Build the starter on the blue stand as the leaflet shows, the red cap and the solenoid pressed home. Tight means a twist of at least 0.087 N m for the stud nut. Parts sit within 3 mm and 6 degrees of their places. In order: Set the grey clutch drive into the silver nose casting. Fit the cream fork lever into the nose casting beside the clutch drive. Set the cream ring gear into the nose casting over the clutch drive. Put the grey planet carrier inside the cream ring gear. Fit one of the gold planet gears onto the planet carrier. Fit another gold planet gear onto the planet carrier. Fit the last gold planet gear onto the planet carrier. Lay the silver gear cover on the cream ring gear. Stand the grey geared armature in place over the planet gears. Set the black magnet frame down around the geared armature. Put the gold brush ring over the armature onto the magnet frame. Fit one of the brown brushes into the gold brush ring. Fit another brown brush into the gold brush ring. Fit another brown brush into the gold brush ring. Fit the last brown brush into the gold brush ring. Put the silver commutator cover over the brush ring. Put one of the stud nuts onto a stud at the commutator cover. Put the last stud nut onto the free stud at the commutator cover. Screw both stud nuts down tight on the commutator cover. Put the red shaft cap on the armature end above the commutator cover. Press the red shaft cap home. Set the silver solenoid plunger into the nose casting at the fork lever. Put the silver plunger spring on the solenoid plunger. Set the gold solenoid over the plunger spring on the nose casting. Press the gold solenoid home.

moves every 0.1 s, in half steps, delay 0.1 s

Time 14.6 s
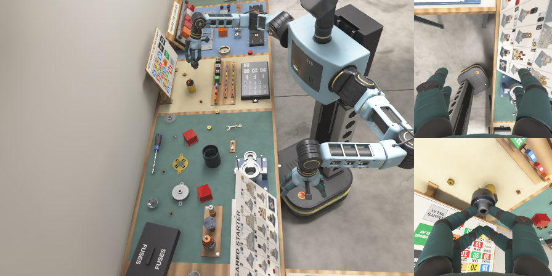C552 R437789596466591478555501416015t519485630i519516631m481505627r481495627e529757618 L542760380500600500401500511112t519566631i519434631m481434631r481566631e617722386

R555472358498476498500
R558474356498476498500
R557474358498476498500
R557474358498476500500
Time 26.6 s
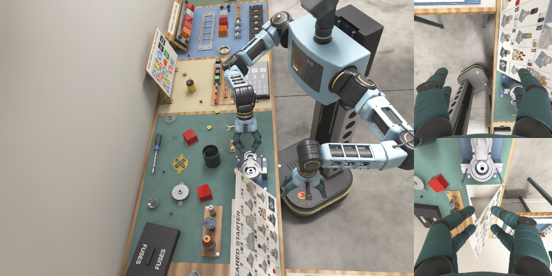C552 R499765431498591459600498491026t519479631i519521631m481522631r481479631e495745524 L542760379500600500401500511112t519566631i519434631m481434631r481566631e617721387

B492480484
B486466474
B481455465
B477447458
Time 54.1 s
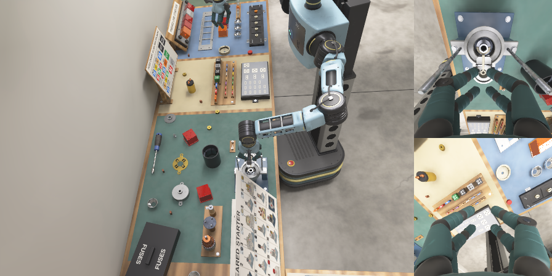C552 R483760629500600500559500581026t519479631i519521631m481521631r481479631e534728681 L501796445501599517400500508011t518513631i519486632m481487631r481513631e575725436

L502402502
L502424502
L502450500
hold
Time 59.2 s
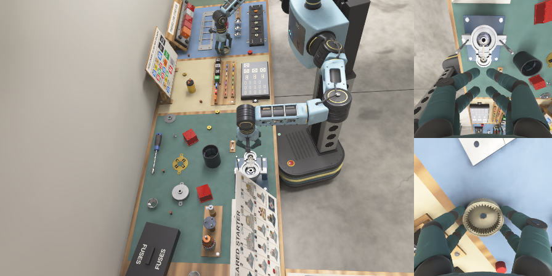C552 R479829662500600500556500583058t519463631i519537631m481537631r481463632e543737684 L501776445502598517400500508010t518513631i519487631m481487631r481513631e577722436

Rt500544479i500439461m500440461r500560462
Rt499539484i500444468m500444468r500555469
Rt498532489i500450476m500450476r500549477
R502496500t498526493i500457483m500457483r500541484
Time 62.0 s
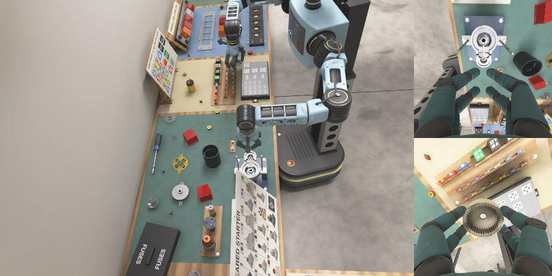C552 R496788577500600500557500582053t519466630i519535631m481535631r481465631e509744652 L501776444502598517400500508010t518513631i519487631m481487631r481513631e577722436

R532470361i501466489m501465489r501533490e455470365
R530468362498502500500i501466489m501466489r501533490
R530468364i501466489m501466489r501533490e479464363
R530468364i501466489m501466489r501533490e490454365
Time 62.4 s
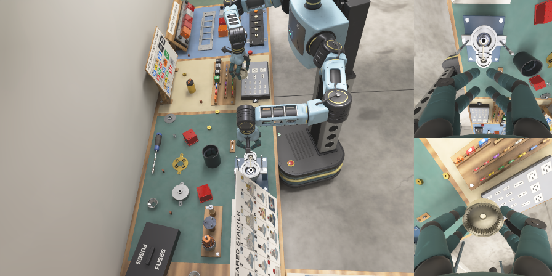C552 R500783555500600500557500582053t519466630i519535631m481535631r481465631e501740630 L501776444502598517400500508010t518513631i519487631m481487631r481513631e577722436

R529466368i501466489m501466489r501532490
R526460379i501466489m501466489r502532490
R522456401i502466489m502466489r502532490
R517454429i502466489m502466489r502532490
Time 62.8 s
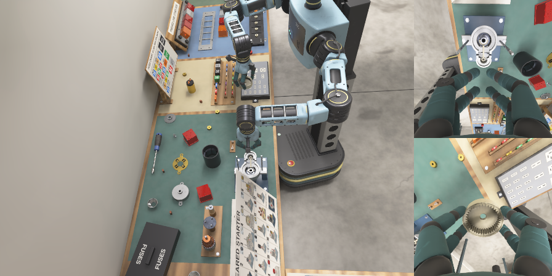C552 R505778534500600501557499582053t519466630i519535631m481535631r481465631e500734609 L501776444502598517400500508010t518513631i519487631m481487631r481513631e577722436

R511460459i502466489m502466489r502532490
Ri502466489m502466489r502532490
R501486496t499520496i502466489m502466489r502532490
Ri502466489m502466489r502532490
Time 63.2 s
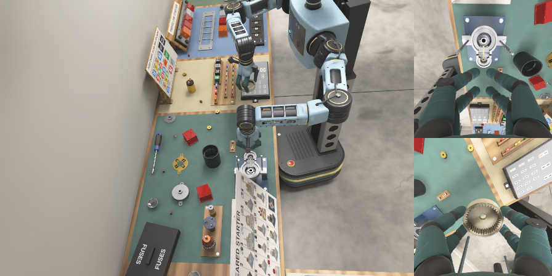C552 R507772524500600500557500582053t519466630i519535631m481535631r481465631e502730600 L501776444502598517400500508010t518513631i519487631m481487631r481513631e577722436

Ri502466489m502466489r502532490
Ri502466489m502466489r502533490
Rt499521496i502466489m502466489r502533490
Ri502465489m502465489r502533490
Ri502465489m502465489r502533490
R501500506i502465489m502465489r502533490
Ri502465489m502465489r502533490
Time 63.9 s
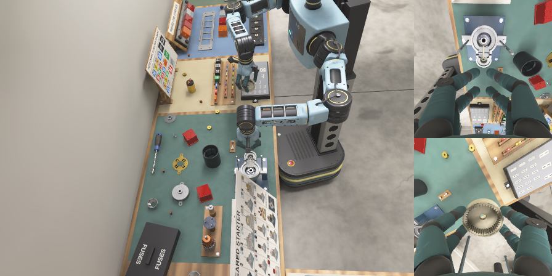C552 R506771524500600499557501582053t519465630i519535631m481535631r481465631e502729599 L501776444502598517400500508010t518513631i519487631m481487631r481513631e577722436

Ri502465489m502465489r502533490
Ri502465489m502465489r502533490
Ri502465489m502465489r502533490
Ri502465489m502465489r502533490
Ri502465489m502465489r502533490 L500494502
Ri502465489m502465489r502533490 L500474502
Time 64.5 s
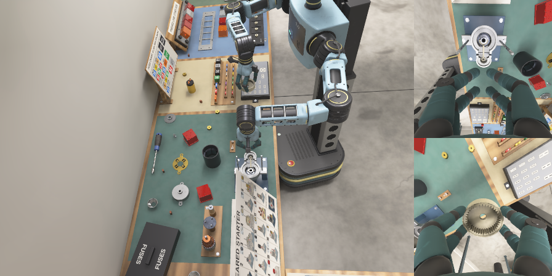C552 R506771524500600499557501582053t519465630i519535631m481535631r481465631e502730600 L501776444502598517400500508010t518513631i519487631m481487631r481513631e577722436

Ri502465489m502465489r502533490 L500450502
Ri502465489m502465489r502533490 L503424503
Ri502465489m502465489r502533490 L503410503
Ri502465489m502465489r502533490 L503414503
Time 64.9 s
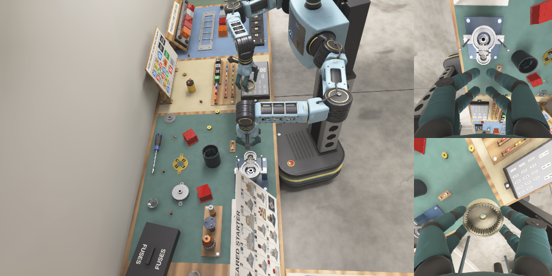C552 R506771524500600500557501582053t519465630i519535631m481535631r481465631e502730600 L501769444501598517400500508010t518513631i519487631m481487631r481513631e577721436

Ri502465489m502465489r502533490 L503430503
Ri502465489m502465489r502533490 L500454502
Ri502465489m502465489r502533490
Ri502465489m502465489r502533490
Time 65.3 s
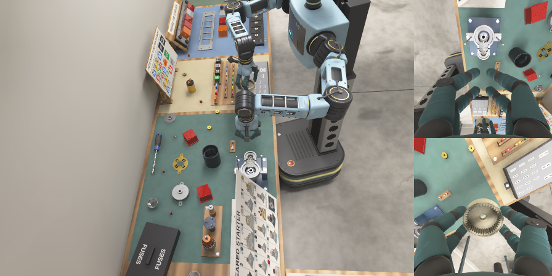C552 R506771524500600499557501582053t519465630i519535631m481535631r481465631e502730600 L501758444501598517400500508010t518513631i519487631m481487631r481513631e576718437

Ri502465489m502465489r502533490 L503496503
Ri502465489m502465489r502533490
Ri502465489m502465489r502533490
Ri502465489m502465489r502533490 B500502500
Ri502465489m502465489r502533490 B502507500
Ri502465489m502465489r502533490 B504516500
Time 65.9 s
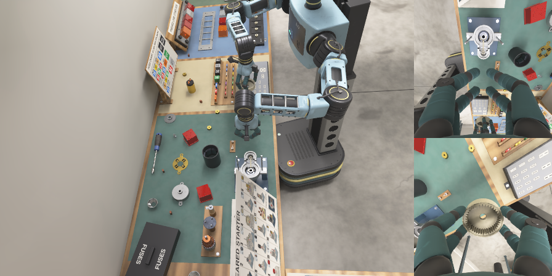C552 R506771524500600499557501582053t519465630i519535631m481535631r481465631e502730600 L501758444502598517400500508010t518513631i519487631m481487631r481513631e575718437

Ri502465489m502465489r502533490 B506525500
Ri502465489m502465489r502533490 B508533500
Ri502465489m502465489r502533490 B510540500
Ri502465489m502465489r502533490 B512546500
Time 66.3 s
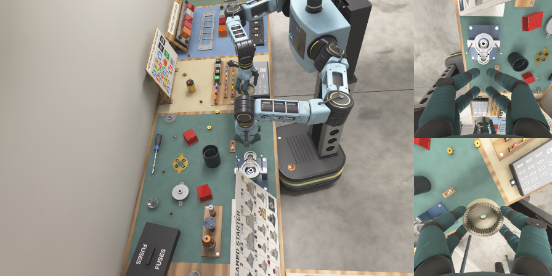C552 R506771515500600499557501582053t519465630i519535631m481535631r481465631e501730590 L500758435502599517400500508010t518513631i519487631m481487631r481513631e575718427

Ri502465489m502465489r503533490 B513551500
Ri502465489m502465489r503533490 B514556500
Ri503465489m503465489r503533490 B515559500
Ri503465489m503465489r503533490 B515561500
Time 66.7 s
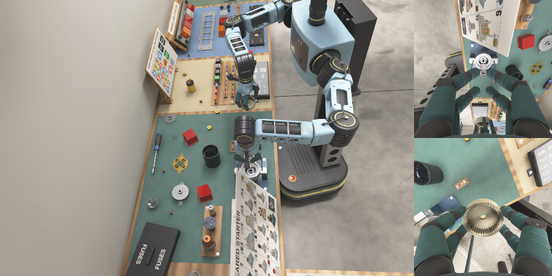C552 R504771494500600499557501582053t519465630i519535631m481535631r481465631e499730569 L498758414502598517400500508010t518513631i519487631m481487631r481513631e573718406

Ri503465489m503465489r503533490 B515561501
Ri503465489m503465489r503533490 B515560501
Ri503465489m503465489r503533490 B515558500
Ri503465489m503465489r503533490 B514554500
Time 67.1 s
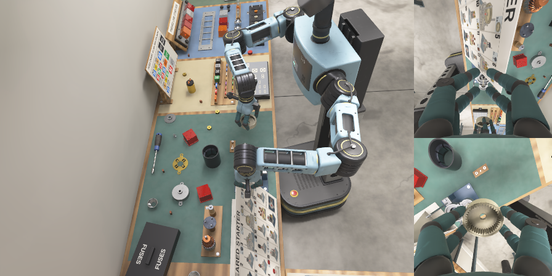C552 R502771464499600500557501582053t519465630i519535631m481535631r481465631e497730537 L496758385502598517400500508010t518513631i519487631m481487631r481513631e571718374

Ri503465489m503465489r503533490 B512550500
Ri503465489m503465489r503533490 B511544500
Ri503465489m503465489r503533490 B509538500
R503498505i503465489m503465489r503533490 B508530500
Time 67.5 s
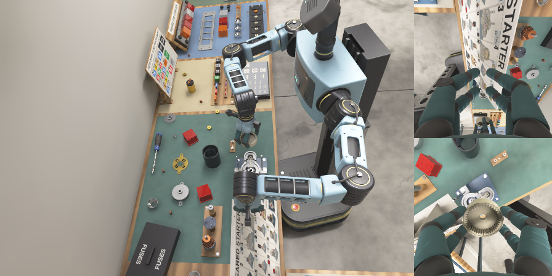C552 R500771446500600500557501582053t519465630i519535631m481535631r481465631e496730522 L495758366502598517400500508010t518513631i519487631m481487631r481513631e570718359

Ri503465489m503465489r503533490 B506523500
Ri503465489m503465489r503533490 B504514500
Ri503465489m503465489r503533490
Ri503465489m503465489r503533490
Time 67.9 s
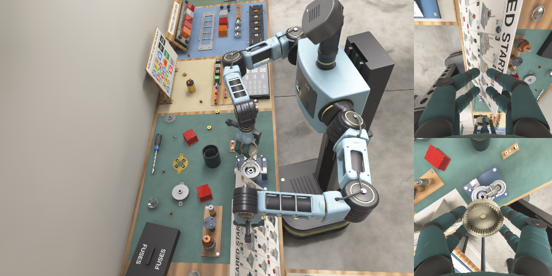C552 R500771435500600500557501582053t519465630i519535631m481535631r481465631e495730512 L494758356502598518400500508010t518513631i519487631m481487631r481513631e569718348

Ri503465488m503465488r503533490
Ri503465488m503465488r503533490
Ri503465488m503465488r503533490
Ri503465489m503465489r503534490
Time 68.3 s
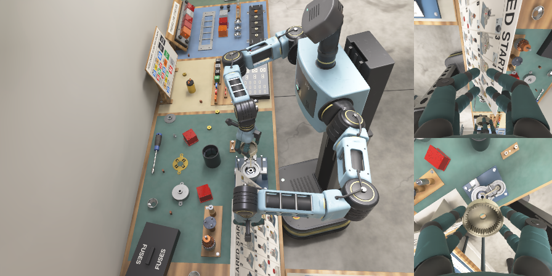C552 R500771436500600499557501582053t519465630i519535631m481535631r481465631e495730512 L494757357502599517400500508010t518513631i519487631m481487631r481513631e569718348

Ri503465488m503465488r503534489
Rt498522495i503465488m503465488r503535489
Ri503465488m503465488r503535489
Ri503465488m503465488r503535489
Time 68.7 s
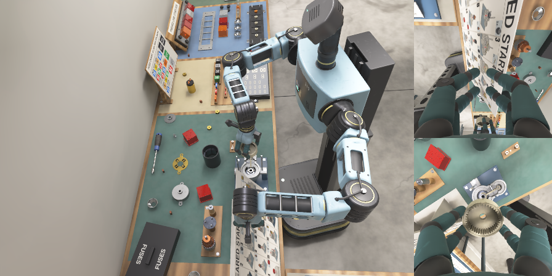C552 R500771436500600500557501582053t519465630i519535631m481535631r481465631e495730511 L494758356502598517400500508010t518513631i519487631m481487631r481513631e569718348

Ri503464488m503464488r503535489
Ri503464487m503464487r503535489
Rt499523495i503464487m503463487r503536489
Ri503463487m503463487r503536488
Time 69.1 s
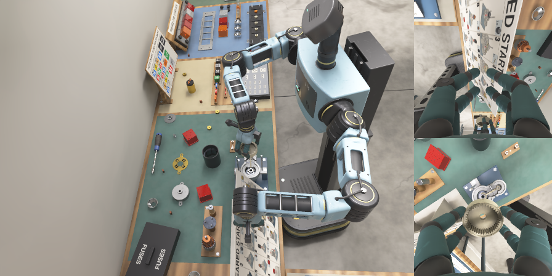C552 R500771436500600500557501582053t519465630i519535631m481535631r481465631e495730511 L494758356502598517400500508010t518513631i519487631m481487631r481513631e569718348

R503510503i503463487m503463487r503536488
R503530503i503464487m503463487r503536488
R500556502i503464487m503463487r503536489
R500580502i503464487m503464487r503536489
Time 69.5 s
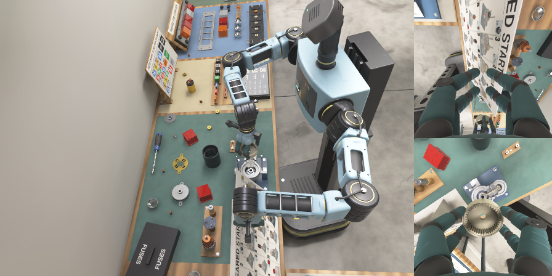C552 R500774436499600500557501582053t519465631i519535631m481535631r481465631e495730511 L494758356502598517400500508010t518513631i519487631m481487631r481513631e569718348

R500598502i503464487m503464487r503536488
R500610502500500500500i503464487m503464487r503535488
R501610504i503464487m503464487r503535488
R501602504i503464487m503464487r503535489
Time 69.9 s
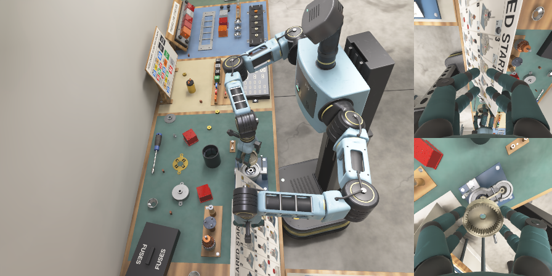C552 R499789436500600500557500582053t519465631i519535631m481535631r481465631e495736512 L494758356502598517400500508010t518513631i519487631m481487631r481513631e569718348

R503584503500500500500i503464487m503464487r503536489
R500566502i503464487m503464487r503536488
R500544502i503464487m503464487r503536488
R502524502500500500500i503464487m503464487r503536488
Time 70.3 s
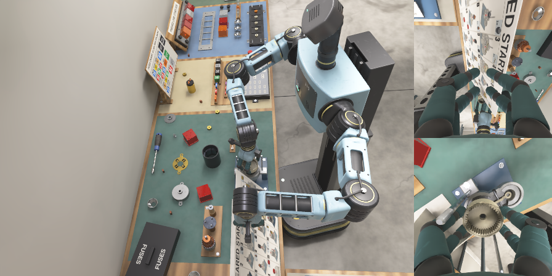C552 R499803436500600500557500582053t519465631i519535631m481535631r481465631e497743512 L494758356502598517400500508010t518513631i519487631m481487631r481513631e569718348

Ri503464487m503464487r503536488
Ri503464487m503464487r503536488
Ri503464487m503464487r503536488
Ri503464487m503464487r503536488
Ri503464487m503464487r503536488
R500502502i503464487m503464487r503536488
R500508502500502500500i503464487m503464487r503536488
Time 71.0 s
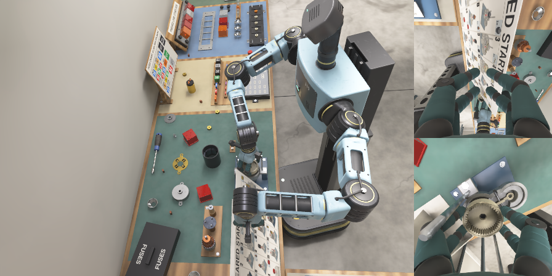C552 R499805436500600500557500582053t519465631i519535631m481535631r481465631e497744512 L494758356502598517400500508010t518513631i519487631m481487631r481513631e569718348

R500512500i503464487m503464487r503536488
R502514500i503464487m503464487r503536488
R502514502i503464487m503464487r503536488
R502514502498500500500i503464487m503464487r503536488
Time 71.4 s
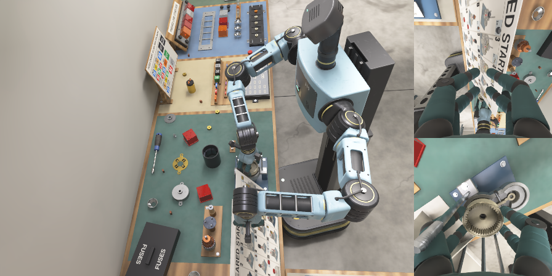C552 R499806435500600501558499582053t519465631i519535631m481535631r481465631e497745511 L494758356502598517400500508010t518513631i519487631m481487631r481513631e569718348

R501514504i503464487m503464487r503536488
R501512504i503464487m503464487r503536488
R501508504i503464487m503464487r503536488
Ri503464487m503464487r503536488
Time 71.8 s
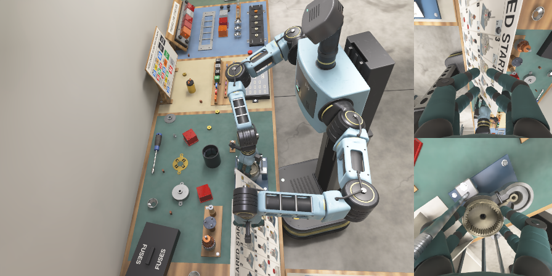C552 R499809435500600500558500582053t519465630i519535631m481535631r481465631e498746512 L494758356502598517400500508010t518513631i519487631m481487631r481513631e569718348

Ri503464488m503464488r503536489
Ri503464488m503464488r503536489
Ri503464487m503464487r503536488
Rt499522496i503466489m503465489r503534490
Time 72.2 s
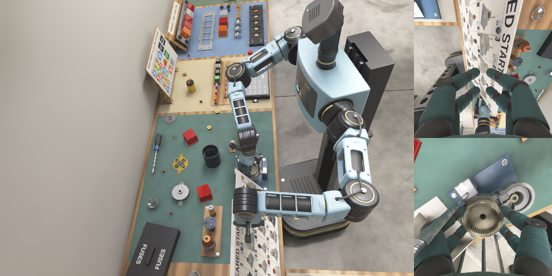C552 R499809435500600500558500582053t519465631i519535631m481535631r481464631e498746512 L494758356502598517400500508010t518513631i519487631m481487631r481513631e569718348

Rt500510499i501483497m501482497r501517497
Rt500499500i500501500m500501500r500499500
Rt500498500i500503500m500503500r500498500
Rt500496500i500504500m500504500r500496500
Rt500494500i500506500m500506500r500494500
Rt500494500i500506500m500506500r500494500
Rt500497500i500504500m500504500r500497500
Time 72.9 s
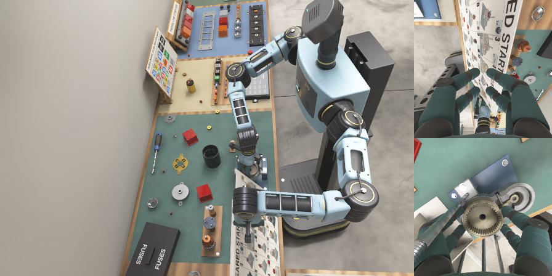C552 R499810435500600500558500582062t519460631i519539631m481539631r481460631e498746512 L494758356502598517400500508010t518513631i519487631m481487631r481513631e569718348

Rm500501500
R502490502
R502476502
R502454502
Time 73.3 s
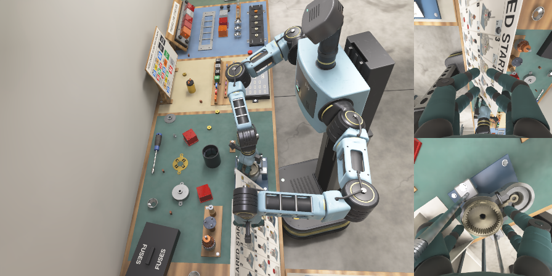C552 R499809435500600500558500582069t519457631i519542631m481543631r481457631e498746512 L494758356502598517400500508010t518513631i519487631m481487631r481513631e569718348

R502432502
R502410502
R500390502
R503384503
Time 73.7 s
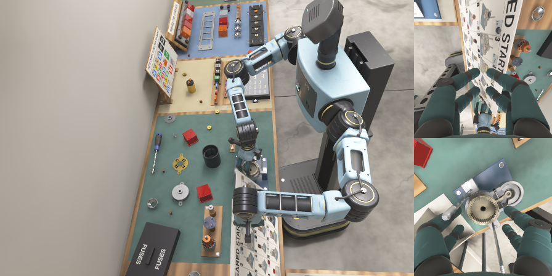C552 R499798435500600500558500581069t519457631i519543631m481543631r481457631e496742512 L494758356502598517400500508010t518513631i519487631m481487631r481513631e569718348

R503388503
R503406503
R502426502
R500450502
